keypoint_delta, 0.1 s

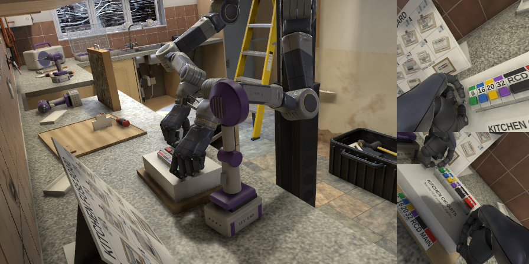R -104 432 959, 0 100 -1, -64 -1 -77, 0, tips 18 41 104, 19 53 104, 7 43 70, -10 41 62, -22 40 56. L -64 427 756, 0 100 0, 71 0 70, 2, tips 13 -35 105, 22 -61 108, 6 -44 74, -10 -42 66, -22 -40 59. Base. Camera 1402, -4 37 93, 99 10 0

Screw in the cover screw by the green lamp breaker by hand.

R501509500503499507497499500t500498502i499503503m500500501r500500500l500500500 L499500499498501498504501504t506499499i496502499m500500500r500500500l500500500 B500500500
